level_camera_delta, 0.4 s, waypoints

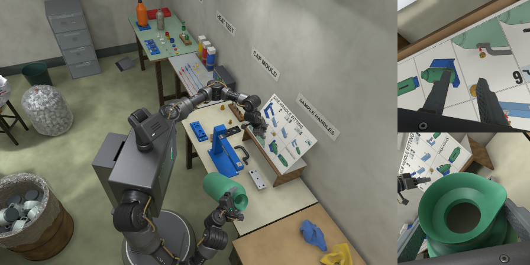R 223 1171 583, 59 41 70, 28 71 -65, 101. L 438 1217 1041, 51 85 9, 24 -24 94, 36. Base. Camera 1505, 2 76 65, 100 -3 0

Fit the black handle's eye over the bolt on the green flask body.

R500499500501500500491 L451590550482461528500
